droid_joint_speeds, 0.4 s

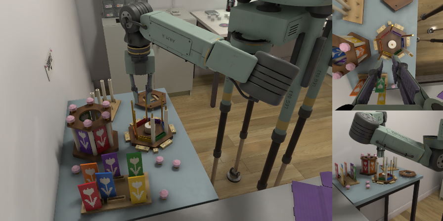R joints -44 109 68 118 63 99 43, 583 -134 192, 1 0 -100, -83 55 -1, 24. Torso joints 618. Base. Camera 958 420 617, -53 -61 -59, -76 66 -1

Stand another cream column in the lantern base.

[0.80, 0.12, 0.28, -0.56, 0.07, -0.06, -0.02, 0.80, 0.000, 0.000, 0.000, 0.000]
